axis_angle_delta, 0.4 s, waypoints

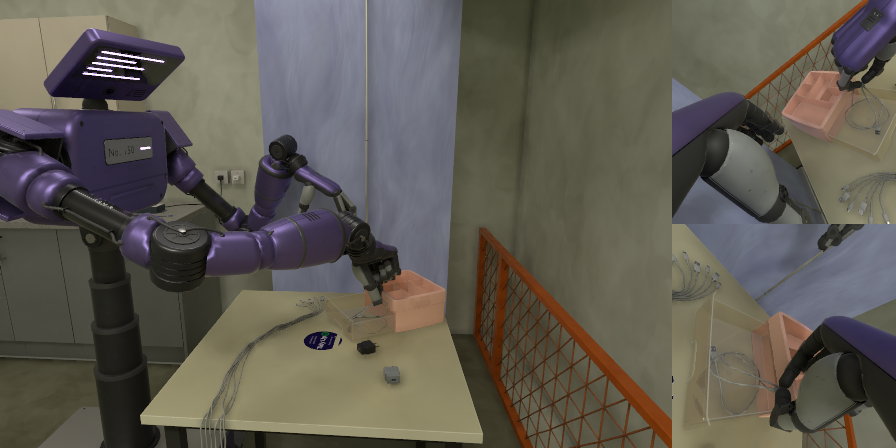R 919 17 864, 30 7 -95, 10 99 10, 0, tips 28 71 196, 31 100 199, 11 79 110, -18 75 98, -39 73 89. L 705 293 1036, 0 0 -100, -100 0 0, 168, tips 26 18 216, 37 -182 218, 7 -183 219, -22 -184 213, -49 -181 180. Camera 920 -1317 1430, -10 97 -23, 99 10 -2

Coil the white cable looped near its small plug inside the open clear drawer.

right position: 0.0 -0.4 -0.4; rotation: -0.24 -0.30 0.92 1.9; gripper: 0.0; thumb: 0.2 1.0 -0.4; index: 0.2 -1.1 -0.6; middle: 0.0 0.0 0.0; ring: 0.0 0.1 0.0; little: 0.1 0.0 0.0
left position: 0.0 0.0 0.0; rotation: 0.38 -0.90 0.22 0.1
